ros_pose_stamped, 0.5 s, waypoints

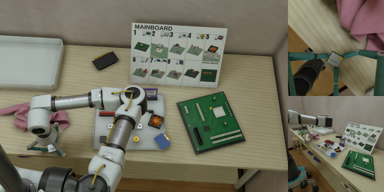R 296 68 -17, 1 0 -100, 48 -88 1, 50, tips 0 -31 170, 27 16 170, -27 16 170. Base. Camera -183 -371 1472, 48 6 -88, 17 -99 3
pose: {position: {x: 0.2964, y: 0.0682, z: -0.0173}, orientation: {x: 0.969, y: 0.247, z: 0.002, w: 0.002}}
gripper: {position: 0.0495}
thumb: {thumb_x: 0.0000, thumb_y: -0.0312, thumb_z: 0.1701}
index: {index_x: 0.0268, index_y: 0.0157, index_z: 0.1700}
middle: {middle_x: -0.0269, middle_y: 0.0157, middle_z: 0.1703}
base: {forward: 0.0000, left: 0.0000, turn_left: 0.000}

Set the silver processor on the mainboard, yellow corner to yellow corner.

pose: {position: {x: 0.2957, y: 0.0688, z: -0.0170}, orientation: {x: 0.969, y: 0.247, z: 0.003, w: 0.003}}
gripper: {position: 0.0341}
thumb: {thumb_x: 0.0000, thumb_y: -0.0233, thumb_z: 0.1654}
index: {index_x: 0.0190, index_y: 0.0109, index_z: 0.1653}
middle: {middle_x: -0.0190, middle_y: 0.0108, middle_z: 0.1655}
